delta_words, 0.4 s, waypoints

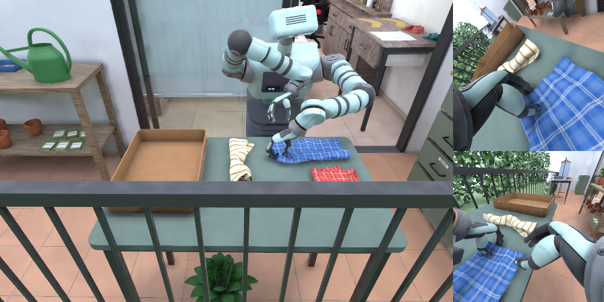R 196 561 964, 3 71 -70, -100 0 -4, 35, tips 12 15 105, 18 63 106, 3 63 105. L 177 636 843, 1 100 0, 100 -1 1, 28, tips 13 -21 104, 18 -60 105, 3 -62 105. Base. Camera 1468, -1 59 81, 100 2 0

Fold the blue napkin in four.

R near 1 close 1t500500500i500500500m500500500 L right 4 down 3 tipaway 0 close 9t501492499i500505500m500503500 B500500500
